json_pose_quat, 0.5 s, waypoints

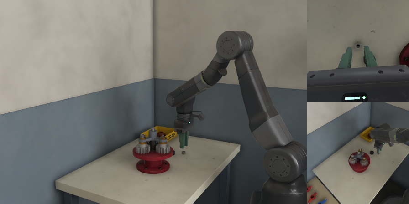R 489 -253 846, 0 0 -100, 12 99 0, 28. Base. Camera 103 1085 1347, 36 -91 -21, -93 -37 -1
{"arm": {"position": [0.489, -0.253, 0.846], "rotation": [0.000, 0.062, 0.998, 0.000], "gripper": 0.028}, "base": [0.000, 0.000, 0.000]}

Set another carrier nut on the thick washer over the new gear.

{"arm": {"position": [0.490, -0.253, 0.815], "rotation": [0.000, 0.066, 0.998, 0.001]}}
